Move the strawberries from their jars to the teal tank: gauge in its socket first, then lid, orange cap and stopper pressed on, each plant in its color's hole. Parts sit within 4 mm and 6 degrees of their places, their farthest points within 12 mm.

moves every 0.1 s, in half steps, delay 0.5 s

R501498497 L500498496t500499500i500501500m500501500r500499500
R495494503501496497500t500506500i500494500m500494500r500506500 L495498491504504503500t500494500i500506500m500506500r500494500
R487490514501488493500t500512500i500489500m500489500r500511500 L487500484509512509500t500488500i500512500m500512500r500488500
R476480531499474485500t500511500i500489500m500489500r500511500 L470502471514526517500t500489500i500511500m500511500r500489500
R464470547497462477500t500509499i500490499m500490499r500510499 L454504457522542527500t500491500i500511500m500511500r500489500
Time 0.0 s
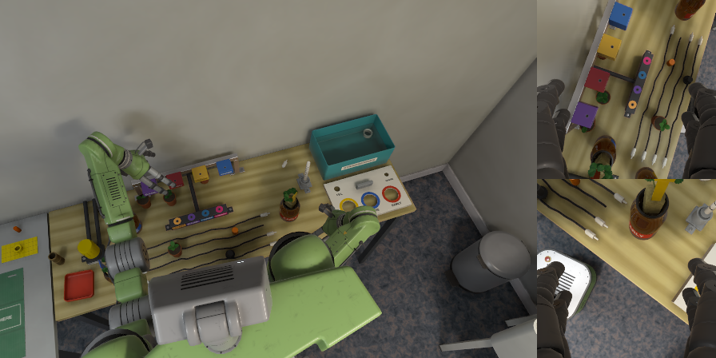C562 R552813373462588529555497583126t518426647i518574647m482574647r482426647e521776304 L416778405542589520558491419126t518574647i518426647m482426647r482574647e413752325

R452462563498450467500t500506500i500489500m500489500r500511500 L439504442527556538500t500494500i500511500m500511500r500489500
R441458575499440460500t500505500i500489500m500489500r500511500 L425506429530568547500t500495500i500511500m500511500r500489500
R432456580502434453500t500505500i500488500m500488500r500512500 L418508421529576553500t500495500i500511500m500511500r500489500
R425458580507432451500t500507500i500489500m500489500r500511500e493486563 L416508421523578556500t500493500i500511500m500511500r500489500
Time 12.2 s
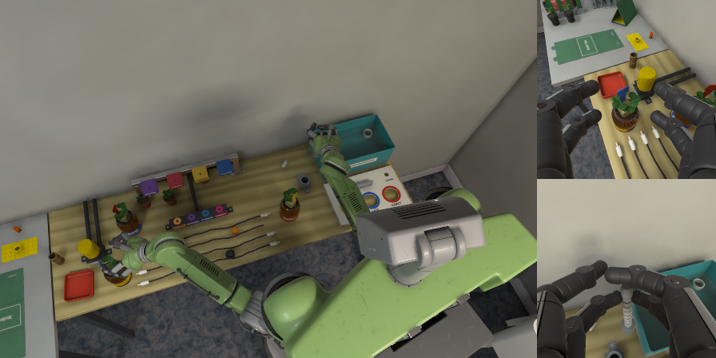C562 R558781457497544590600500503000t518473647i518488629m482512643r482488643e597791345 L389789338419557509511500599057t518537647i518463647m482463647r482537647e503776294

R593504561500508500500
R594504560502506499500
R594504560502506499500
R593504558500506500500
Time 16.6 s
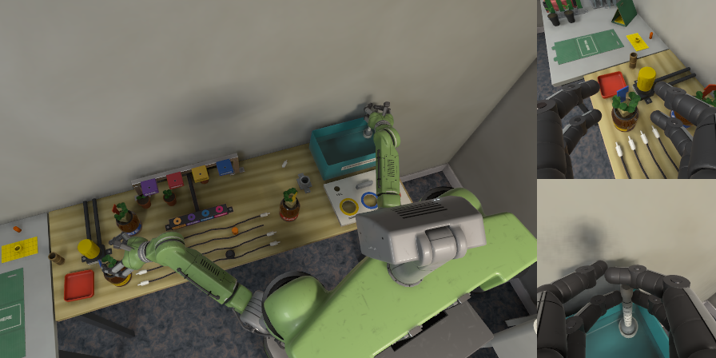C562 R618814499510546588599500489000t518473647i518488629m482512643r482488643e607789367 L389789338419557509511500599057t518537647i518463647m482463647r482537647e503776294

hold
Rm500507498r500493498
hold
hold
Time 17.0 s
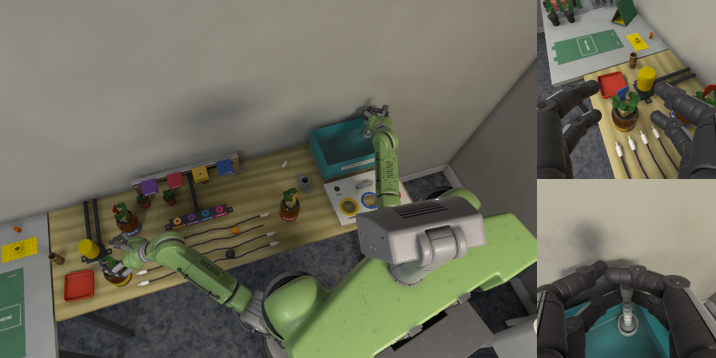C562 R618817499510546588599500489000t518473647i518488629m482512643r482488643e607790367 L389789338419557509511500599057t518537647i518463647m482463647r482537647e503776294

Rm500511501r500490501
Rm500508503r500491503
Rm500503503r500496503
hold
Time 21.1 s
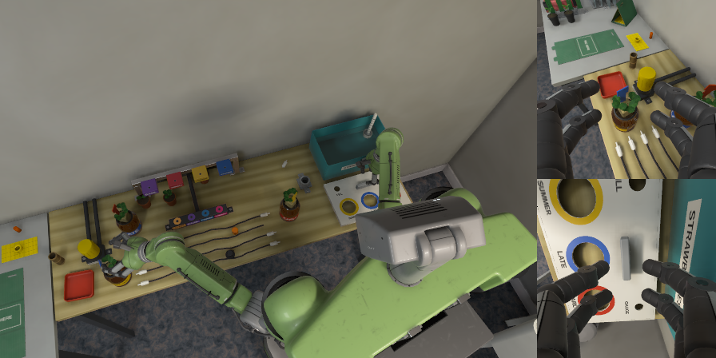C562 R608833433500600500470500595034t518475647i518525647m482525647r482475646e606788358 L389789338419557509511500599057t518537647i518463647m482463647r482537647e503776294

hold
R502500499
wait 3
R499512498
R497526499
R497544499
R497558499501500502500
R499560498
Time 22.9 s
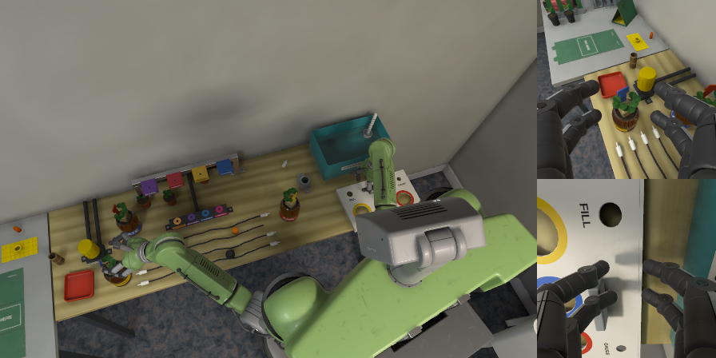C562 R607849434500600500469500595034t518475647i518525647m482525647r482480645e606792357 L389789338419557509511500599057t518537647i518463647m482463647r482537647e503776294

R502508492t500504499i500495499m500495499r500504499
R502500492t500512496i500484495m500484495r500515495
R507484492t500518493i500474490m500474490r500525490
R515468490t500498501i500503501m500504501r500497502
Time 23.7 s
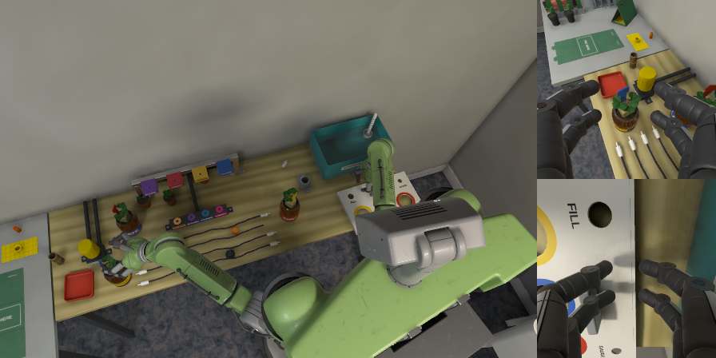C562 R607849433501600499469501595015t518484644i518515644m482514644r482485644e606792357 L389789338419557509511500599057t518537647i518463647m482463647r482537647e503776294

R541478475e507498487
R529486482
hold
R504498495
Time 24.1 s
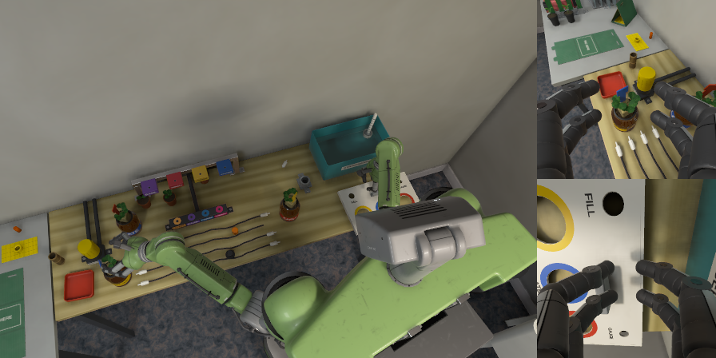C562 R613841430499600500469499595024t518479646i518519646m482520646r482480646e607792354 L389789338419557509511500599057t518537647i518463647m482463647r482537647e503776294

hold
hold
R500510500
R500524500500498500500
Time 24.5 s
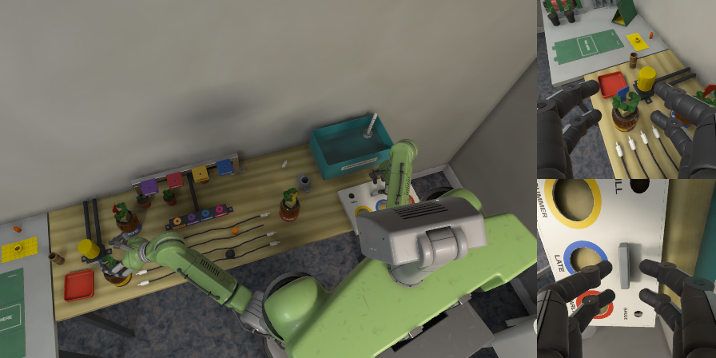C562 R621836425499600501468499595028t518478646i518522646m482522647r482479647e608791351 L389789338419557509511500599057t518537647i518463647m482463647r482537647e503776294

R500540500
R500548500499498498500
R500550500
R500546500
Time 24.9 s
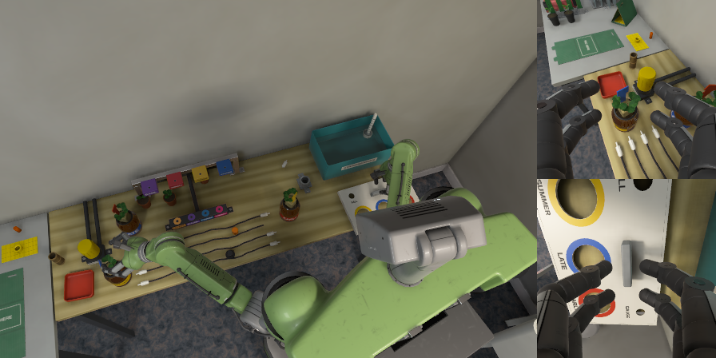C562 R621836425499600500468499595028t518478646i518522646m482522647r482479647e608791351 L389789338419557509511500599057t518537647i518463647m482463647r482537647e503776294

R500534500
R501520497
R501508497
R501502497
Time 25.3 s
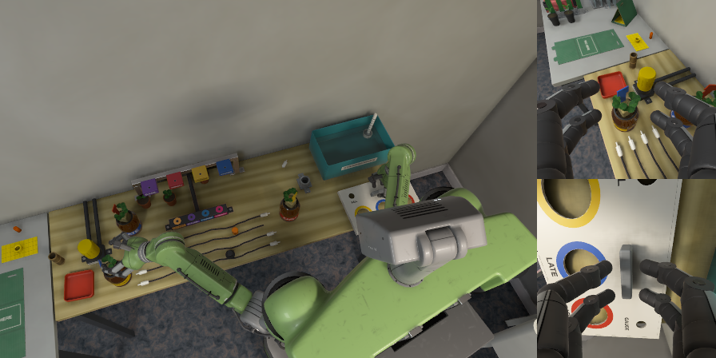C562 R621845425500600499467501594028t518478646i518522646m482522647r482479647e608793350 L389789338419557509511500599057t518537647i518463647m482463647r482537647e503776294

hold
hold
Rt500505500i500495500m500495500r500505500
R499502498
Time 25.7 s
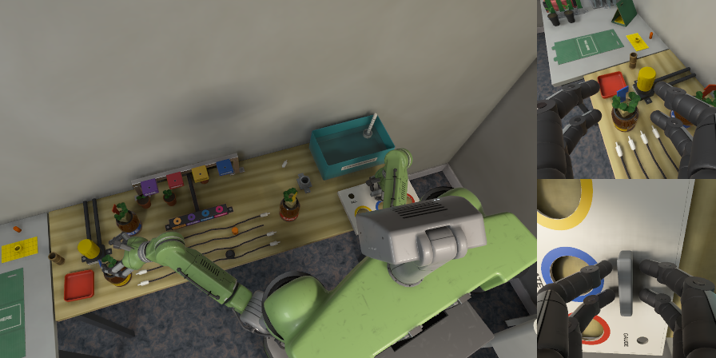C562 R621851425500600499467500594028t518478646i518522646m482522647r482479647e608794350 L389789338419557509511500599057t518537647i518463647m482463647r482537647e503776294

Rt500505500m500495500r500505500
Rt500505500i500495500m500495500r500505500
Rt500505500i500495500m500495500r500505500
Rt500505500i500495500m500495500r500505500
R502500499t500499500i500495500m500495500r500506500
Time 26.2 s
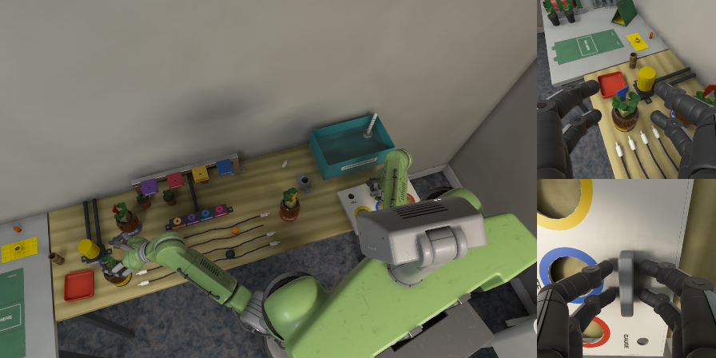C562 R621852425500600500467500594024t518480647i518520646m482520647r482481647e608795350 L389789338419557509511500599057t518537647i518463647m482463647r482537647e503776294

Ri500501500m500497500r500501500
R502498499t500511495i500485493m500485493r500516493
R502494499t500522490i500472485m500471484r500530483
R501480502t500528484i500463476m500462475r500539473
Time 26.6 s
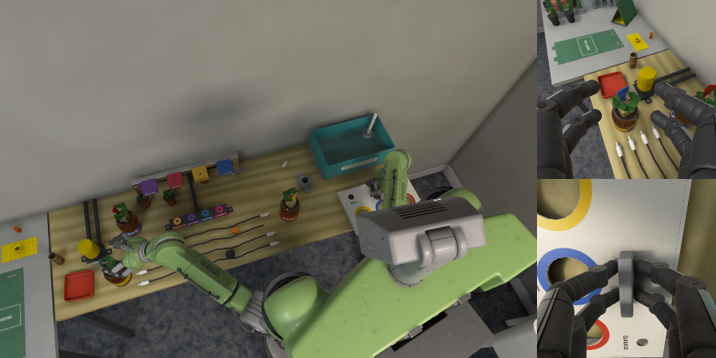C562 R621852425500600500467500594012t518486647i518515647m482515647r482486647e608795349 L389789338419557509511500599057t518537647i518463647m482463647r482537647e503776294

R498460505t500527485i500464477m500463476r500538474
R494436510r500538475
R491418516m500464477
R487402526
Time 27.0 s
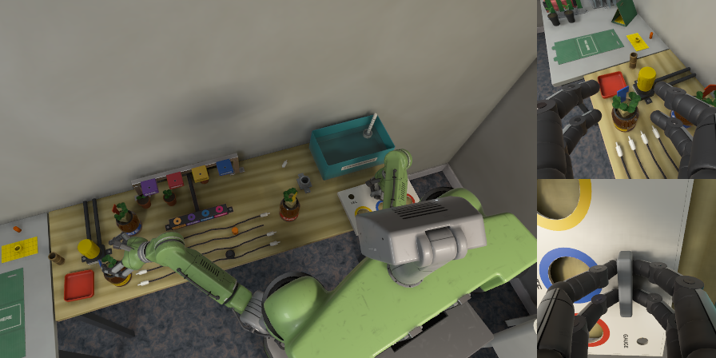C562 R621852425500600499467500594008t518487646i518512646m482512646r482488647e608795350 L389789338419557509511500599057t518537647i518463647m482463647r482537647e503776294

R482396537497502499500
R477398549
R471406559
R465418569498502501500
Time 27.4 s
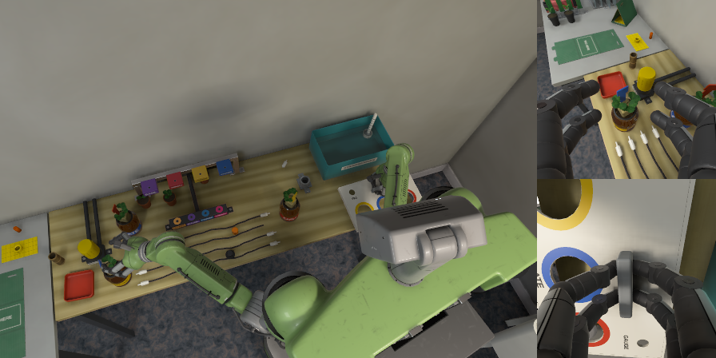C562 R620840427500600500467500594007t518488646i518512645m482511646r482488646e608792352 L389789338419557509511500599057t518537647i518463647m482463647r482537647e503776294

R461432578497502499500
R456446586
R452454592
R450460596500502500500
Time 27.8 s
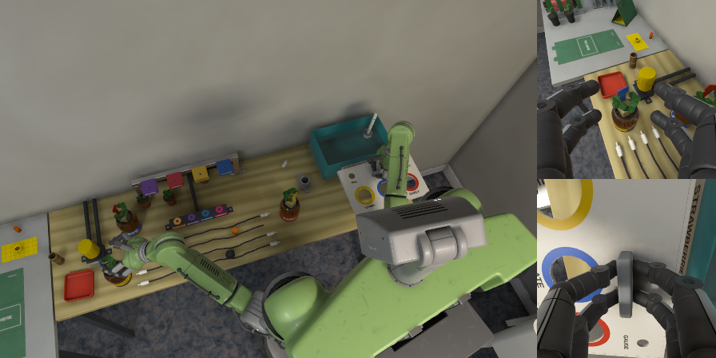C562 R615820437500600499468501595007t518488646i518512645m482511646r482488646e608781365 L389789338419557509511500599057t518537647i518463647m482463647r482537647e503776294

R450466596
R452474592500500500500
R457482587500500500500
R464492572
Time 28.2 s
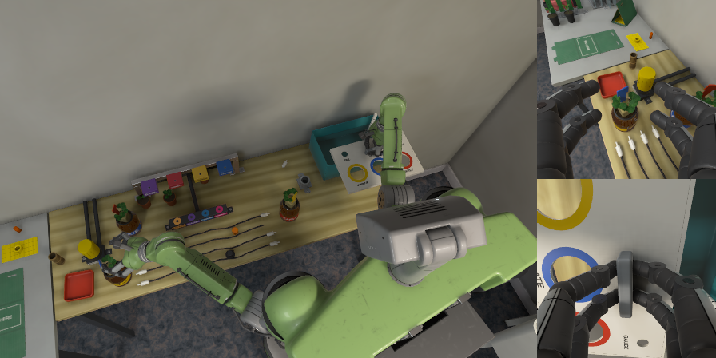C562 R607810453500600497469503595007t518488646i518512645m482511646r482488646e606771378 L389789338419557509511500599057t518537647i518463647m482463647r482537647e503776294

R474500553
R484506529
R492504511
R500502500
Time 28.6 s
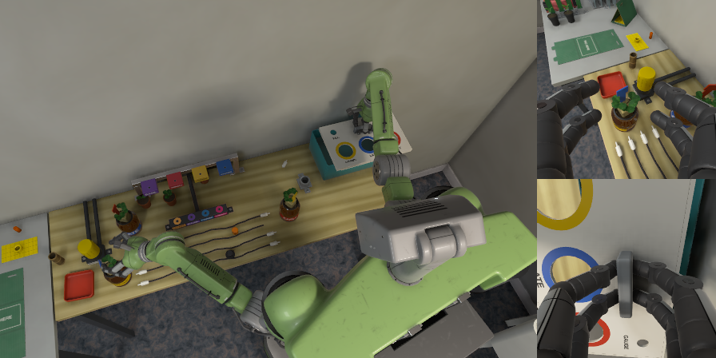C562 R597804473501600495469505595007t518488646i518512645m482511646r482488646e602758398 L389789338419557509511500599057t518537647i518463647m482463647r482537647e503776294

R501498497
hold
hold
hold
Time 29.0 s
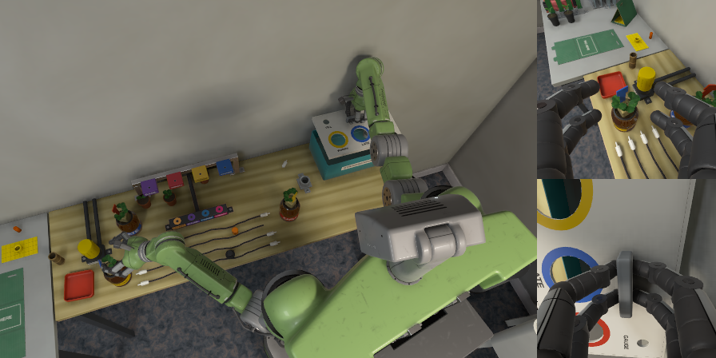C562 R592805483500600495470505595007t518488646i518512645m482511646r482488646e599747409 L389789338419557509511500599057t518537647i518463647m482463647r482537647e503776294

hold
hold
R501494493499502498500
Re499472498
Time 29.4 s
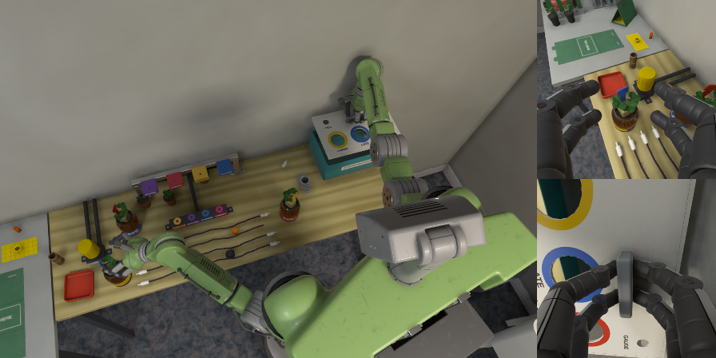C562 R592805484500600496469504595007t518488646i518512645m482511646r482488646e599747409 L389789338419557509511500599057t518537647i518463647m482463647r482537647e503776294

R500494496500500500500e498474501 Le496502502
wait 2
R500504496
R500508496499500498500
R498522496t500527484i500465478m500465478
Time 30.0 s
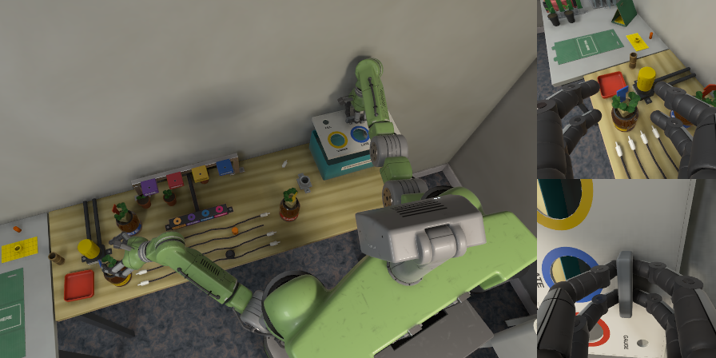C562 R592805483501600496470504595007t518488646i518512645m482511646r482488646e598745409 L389789338419557509511500599057t518537647i518463647m482463647r482537647e503776294

R499536498501498497500
R498550496
R500554496
R500552496
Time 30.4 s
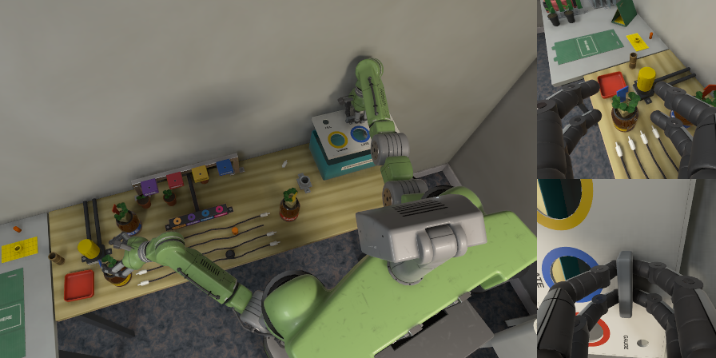C562 R592806483501600496470504595007t518488646i518512645m482511646r482488646e598745408 L389789338418557509511500599057t518537647i518463647m482463647r482537647e503776294

R501544497
R501532497
R500526496e499504503
R500528496e497502504
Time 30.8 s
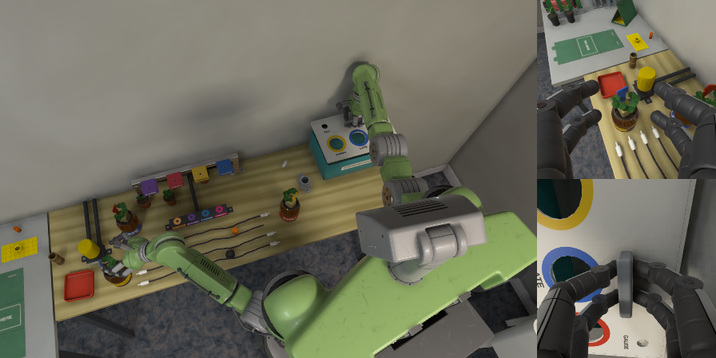C562 R592814484502600496469504595007t518488646i518512645m482512646r482488646e598747409 L389789338419557509511500599057t518537647i518463647m482463647r482537647e503776294

R500538496
R500544496
R500552496
R500554496
